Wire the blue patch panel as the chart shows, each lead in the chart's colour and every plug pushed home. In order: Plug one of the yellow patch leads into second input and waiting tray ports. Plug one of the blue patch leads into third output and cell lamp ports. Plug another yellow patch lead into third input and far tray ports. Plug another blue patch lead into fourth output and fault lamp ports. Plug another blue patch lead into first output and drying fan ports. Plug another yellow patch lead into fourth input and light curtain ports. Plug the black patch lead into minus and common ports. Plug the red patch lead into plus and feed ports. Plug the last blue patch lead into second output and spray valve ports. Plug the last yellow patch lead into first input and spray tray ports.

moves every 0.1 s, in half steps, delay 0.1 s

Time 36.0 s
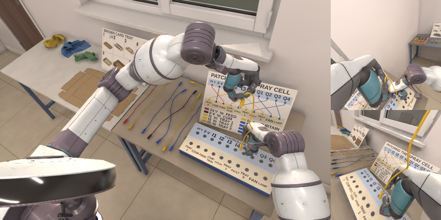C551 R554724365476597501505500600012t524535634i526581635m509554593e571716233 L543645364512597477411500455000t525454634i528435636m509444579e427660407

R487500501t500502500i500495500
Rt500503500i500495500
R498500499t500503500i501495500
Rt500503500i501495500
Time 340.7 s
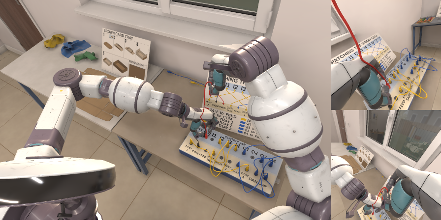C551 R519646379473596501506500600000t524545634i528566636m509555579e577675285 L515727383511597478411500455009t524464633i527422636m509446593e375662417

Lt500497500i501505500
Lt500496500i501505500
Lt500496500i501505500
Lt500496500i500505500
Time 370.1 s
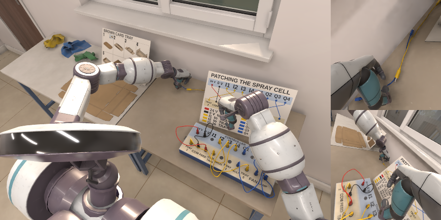C551 R538717394495600497479502598024t524527634i525588635m509555593e583711275 L491772507491599511423500436010t524463633i526420636m509446593e386669433

L499510502
L500508500i500499500
Rt500502499i500498499m500500498
Rt500501500i500499500m500499500 L498506499
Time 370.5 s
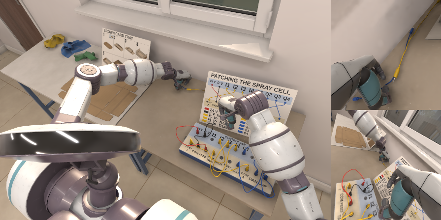C551 R538717394495600497479502598022t524528633i525587635m509555593e583711275 L491774507492599511424500435009t524463633i526421635m509446593e386671432

Rt500499500
Rt500501500i500498500m500500499
Rt500500501i500500501m500501500 L498500499
Rt500502500i500498500m500500499 L500492500i500499502
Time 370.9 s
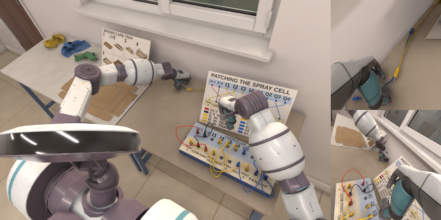C551 R538717394495600497479502598020t524529633i525585635m509554592e583711275 L491774507492599511424501435010t524464634i526420635m509446593e386671432

Rt500501500i500501500m500500501 L500478500
L500464500i500501500
L500452500i500501499e490470503
Ri500501500 L500448500e490466503
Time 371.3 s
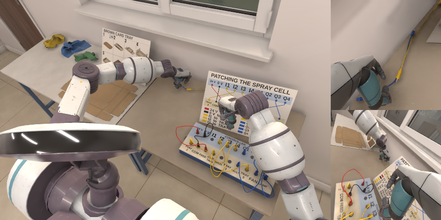C551 R538717394495600497479502598019t524530633i525585635m509554593e583711275 L491768507491599511424500435010t524464633i526420636m509446593e385669433

L500452500
L501462498
L500472500
L499480502
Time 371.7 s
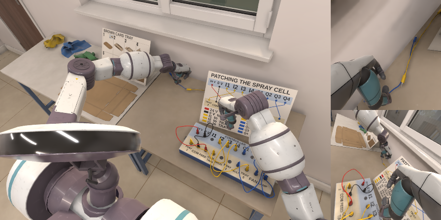C551 R538717394495600497479502598019t524530633i525586635m509554593e583711274 L491758507491599511424500435010t524464634i526420635m509446593e382662433

hold
hold
hold
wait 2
L500512500
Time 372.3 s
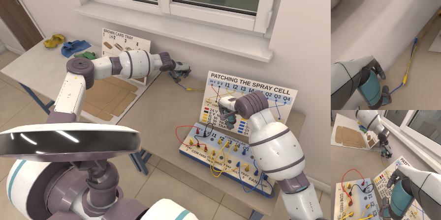C551 R538717394495600497479502598019t524530633i525586635m509554593e583711275 L491757507491599511424500435010t524464634i526420635m509446593e382662433

L500526500
L497542500
L496552502e513522499
L497554500
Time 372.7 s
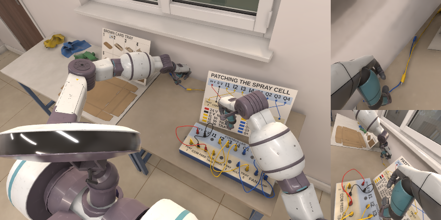C551 R538717394495600497479502598019t524530633i525586635m509554593e583711275 L491762507491599511424500435010t524463634i526420635m509446593e383665433

L500544500
L500532500
L501524498
L500516500
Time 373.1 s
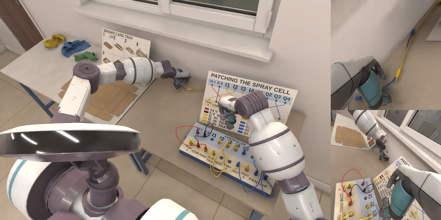C551 R538717394495600497479502598019t524530633i525586635m509554593e583711275 L491772507491599510424500435010t524464634i526420635m509446593e385670433

L499512502
hold
L498506499
hold
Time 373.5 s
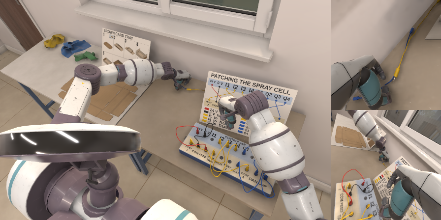C551 R538717394495600497479502598019t524530633i525586635m509554593e583711275 L491774507492599511424501435010t524464634i526421634m509446593e386671432

hold
L497498500
L497490500i499499502
L500478500
L500466500i500500499e495476504
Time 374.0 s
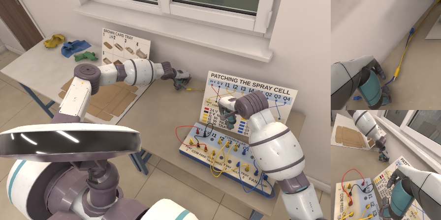C551 R538717394495600497479502598019t524530633i525586635m509554593e583711275 L491772507491599511424500435010t524463634i526420636m509446593e385670432

L500454500i500500499e492468504
L501448498
L501452498
L500460500
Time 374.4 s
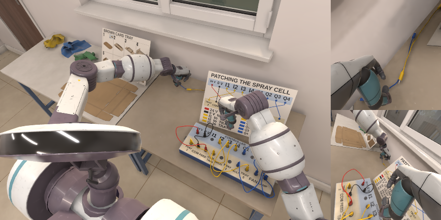C551 R538717394495600497479502598019t524530633i525586635m509554593e583711275 L491764507491599511424500435010t524463633i526420635m509446593e383665433

L499470502
L500480500
hold
hold
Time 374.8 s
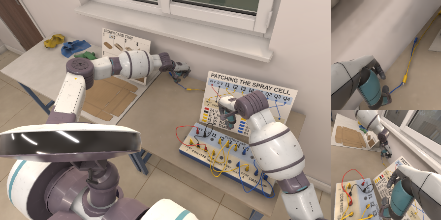C551 R538717394495600497479502598019t524530633i525586635m509554593e583711275 L491757507491599511424500435010t524463633i526420635m509446593e381662433

hold
hold
L500500500
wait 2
L500512500
L500526500
L500544500e514518501
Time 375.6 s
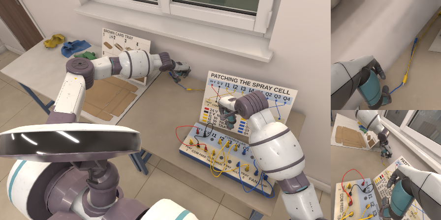C551 R538717394495600497479502598019t524530633i525586635m509554593e583711275 L491759507491599511424500435010t524463633i526420635m509446593e382664433

L500552503e520520500
L499552502
L500544500
L498534499
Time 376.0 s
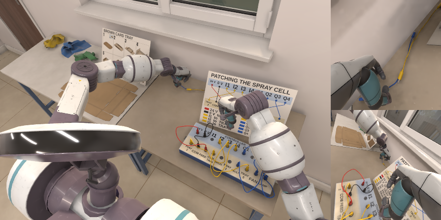C551 R538717394495600497479502598019t524530633i525586635m509554593e583711275 L491768507491599510424500435010t524463633i526420635m509446593e385667433

L501524498
L500514500
L500512500
hold
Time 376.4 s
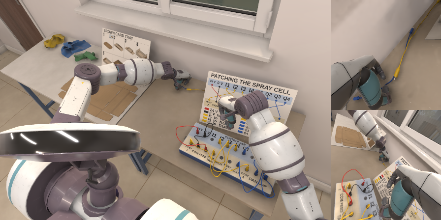C551 R538717394495600497479502598019t524530633i525586635m509554593e583711275 L491774507491599511424500435010t524463633i526420635m509446593e386670432

hold
Li500500501
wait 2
L498500499
L498492499
L497478500
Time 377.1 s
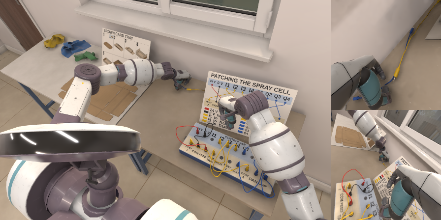C551 R538717394495600497479502598019t524530633i525586635m509554593e583711274 L491774507492599511424501435010t524463634i526420635m509446593e386671432

L499464502
L500452500e492468504
L501448498
L502452501
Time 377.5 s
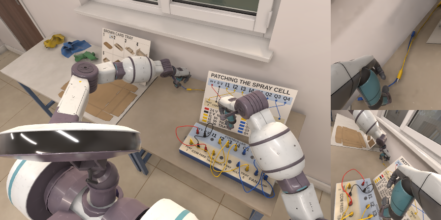C551 R538717394495600497479502598019t524530633i525586635m509554593e583711275 L491765507491599511424501435010t524463634i526420636m509446593e383665433

L501462498
L500472500
L499480502
hold
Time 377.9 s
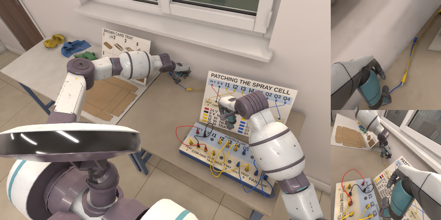C551 R538717394495600497479502598019t524530633i525586635m509554593e583711275 L491758507491599511424500435010t524463634i526420636m509446593e381662433

hold
hold
hold
hold
L500512500
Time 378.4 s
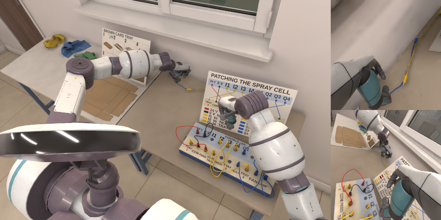C551 R538717394495600497479502598019t524530633i525586635m509554593e583711275 L491757507491599511424500435010t524463634i526420636m509446593e381662433

L500526500
L500544500
L500552500e517520500
L498552499
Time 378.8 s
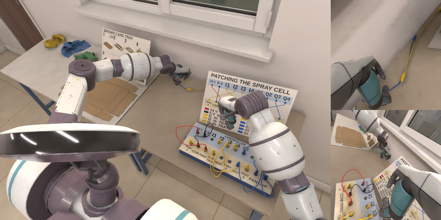C551 R538717394495600497479502598019t524530633i525586635m509554593e583711275 L491766507491599510424500435010t524463633i526420636m509446593e384666433

L502542501
L500534500
L501526498
L500514500
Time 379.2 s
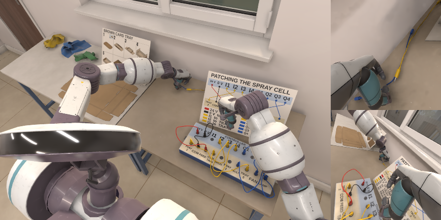C551 R538717394495600497479502598019t524530633i525586635m509554593e583711275 L491773507491599510424500435010t524463633i526420636m509446593e386669433

L499510502
hold
L498506499
hold
hold
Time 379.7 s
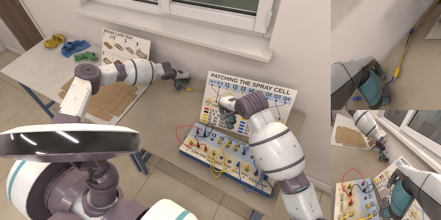C551 R538717394495600497479502598019t524530633i525586635m509554593e583711275 L491774507492599511424501435010t524463633i526420635m509446593e386671432

Lt500497500i500503501
Lt500495500i500504501
Li501505501
Li501505500
Lt501498500i501505500
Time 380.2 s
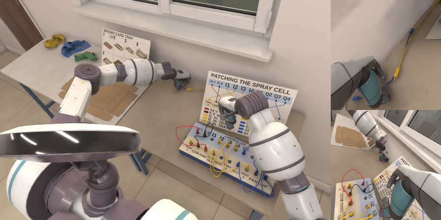C551 R538717394495600497479502598019t524530633i525586635m509554593e583711275 L491774507492599511424501435004t524459634i526424635m509446593e386671432

Lt500497499i500505500
Lt500496500i500504501
Lt500496500i500504501
Lt500496500i500504501
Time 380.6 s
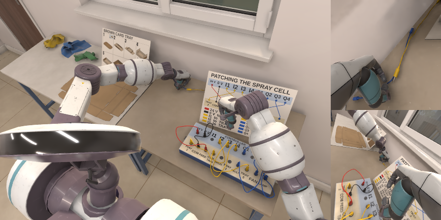C551 R538717394495600497479502598019t524530633i525586635m509554593e583711275 L491774507492599511424501435000t524456633i527430635m509446593e386671432

Lt500496500i500504501
L497504500t500496500i500504500
L497500500t500496500i500504500
L497490498t500495499
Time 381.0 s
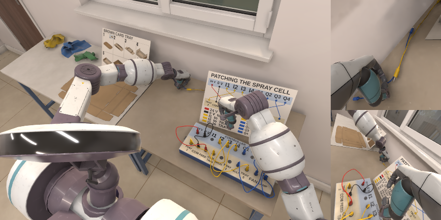C551 R538717394495600497479502598019t524530633i525586635m509554593e583711275 L491774507492599511424500435000t524452634i528435635m509446593e386671432

L495476494t500494499
L494458488t500498499i500502499
L491446481t501496497i501504497m500500499e473462503
R500500497 L489434475t501494496i501506496m500501496
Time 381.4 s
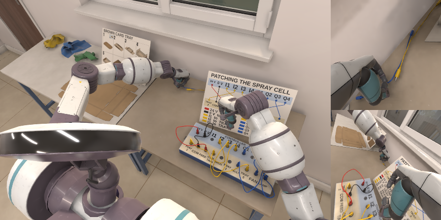C551 R538717394495600497479502598019t524530633i525586635m509554593e583711275 L490769506491599511424500435000t524451635i528435637m509446593e383668433

R501504491499502502500 L486422468
R503508482499506504500 L484414461m500500496
R503512472501508506500 L481408459m500500496e448448494
R505516459501512508500 L477408456m500500496e449450492
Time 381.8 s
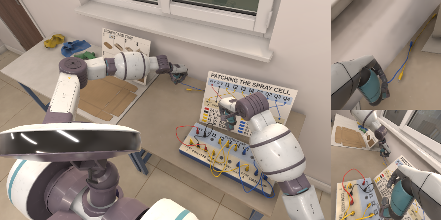C551 R538718392493600496481502598019t524530633i525586635m509554593e583711272 L487753499492599511424501435000t524451634i528435636m509446588e373659432

R506522448502516511500 L479406455m500500496e453450490
R508526439501518513500 L481404454m500500496
R509528437499520514500 L481404454m500500496
R507528443499518514500 L479408455m500500497
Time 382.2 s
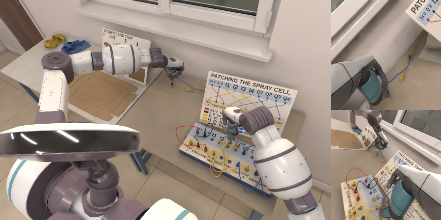C551 R539722382486599499492500600019t524530633i525586635m509554593e584713257 L483733489492599512424501435000t524451634i528435636m509446583e362648430

R505522452500514510500 L479406457m500499497e459460485
R503516462500510507500 L481404459e466456485
R503512475498508506500 L480406456m500498499e467460484
R503506485 L487408453e473466486
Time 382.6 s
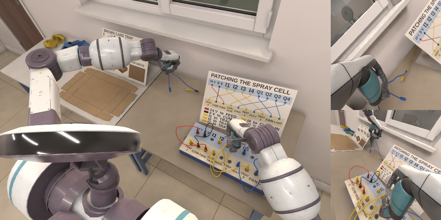C551 R539727371477597501503499600019t524530633i525586635m509554593e583712241 L478713480492599511424501435000t524451634i528435636m509445579e352641427

R500504493499502502500 L493422448496502502500e479468487
R500502500 L501430444494504501500
L512436437494506498500
L523452428492508497500
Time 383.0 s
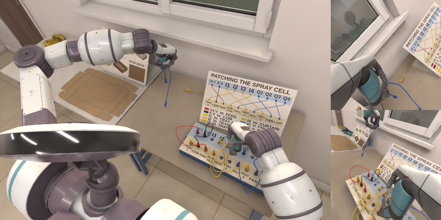C551 R540727369476597501506500600019t524530633i525586635m509554593e583711238 L476695469492599510423500437000t524451634i528435636m509444579e347634424

L535462422491510496500e510478500
L541470416490512497500
L546474413488512496500
L549480412488512496500
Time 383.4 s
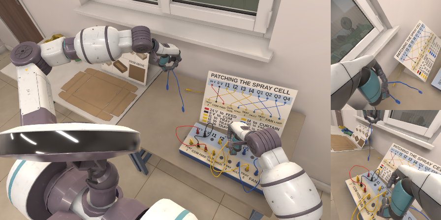C551 R540727369476597501505500600019t524530633i525586635m509554593e583711238 L482686452495600506418499442000t524451634i528435636m509444579e348630423

L550482411489514495500e531486508
L549480412489514495500e534484508
L550478411488512493500e534484508
L549480412488512493500e539488508
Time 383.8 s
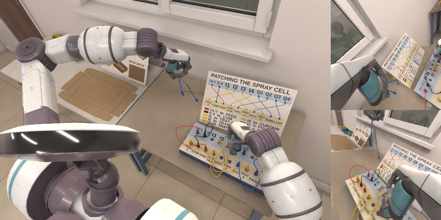C551 R540728369476597501505500600019t524530633i525586635m509554593e583711238 L493682432499600498413498451000t524451634i528435636m509444579e355627425

L549482412489514495500e543490509
L549480412489512495500e546488509
L549480412489512495500e549488508
L549480409488514493500e550488507
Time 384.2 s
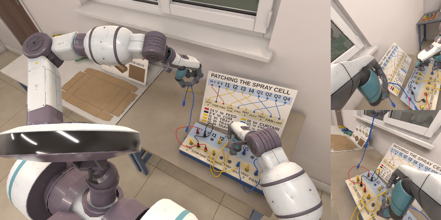C551 R540728369476597501505500600019t524530633i525586635m509554593e583711238 L503678413502600491409498459000t524451634i528435636m509444579e364624427

L548482411488514493500e550492507
L547482415489512495500e550492507
L544482423491510496500e554492504
L538486434492510494500e542494503
